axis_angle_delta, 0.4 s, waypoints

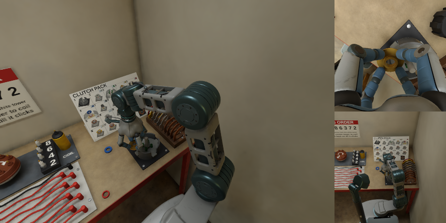R 444 -73 998, 0 0 -100, -5 -100 0, 40, tips 0 -29 157, 30 0 157, 0 30 158, -30 0 157. Base. Camera 4 106 1567, 57 -51 -64, -66 -75 0

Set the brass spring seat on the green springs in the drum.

position: 0.9 -6.9 0.7; rotation: -0.89 0.42 -0.18 0.3; gripper: 2.6; thumb: 0.0 1.1 -0.4; index: -1.9 0.0 -0.8; middle: 0.0 -2.0 -0.8; ring: 1.8 0.0 -0.7
base: 0.0 0.0 0.0
